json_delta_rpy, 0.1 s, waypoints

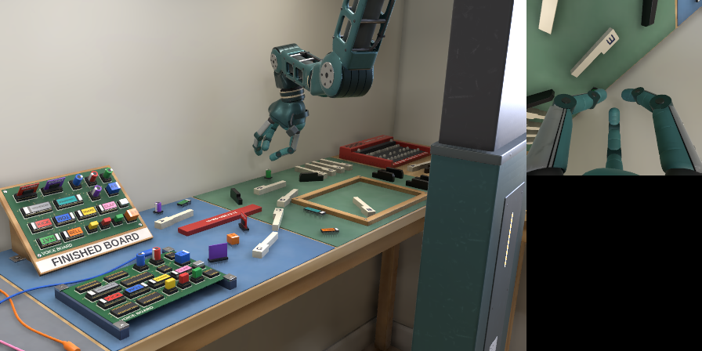R 476 -188 94, 49 6 -87, 84 23 49, 27, tips 0 -22 152, 19 11 152, -19 11 152. Base. Camera -404 1022 469, 57 -77 -28, -80 -60 2

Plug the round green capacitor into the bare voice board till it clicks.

{"arm": {"position": {"x": 17.8, "y": -47.1, "z": -29.6}, "rotation": {"roll": 1.7, "pitch": 5.6, "yaw": 3.6}, "thumb": {"thumb_x": 0.0, "thumb_y": 0.7, "thumb_z": 0.1}, "index": {"index_x": 0.1, "index_y": -0.1, "index_z": 0.0}, "middle": {"middle_x": -0.2, "middle_y": 0.4, "middle_z": 0.1}}, "base": {"forward": -0.2, "left": 0.0, "turn_left": 0.0}}
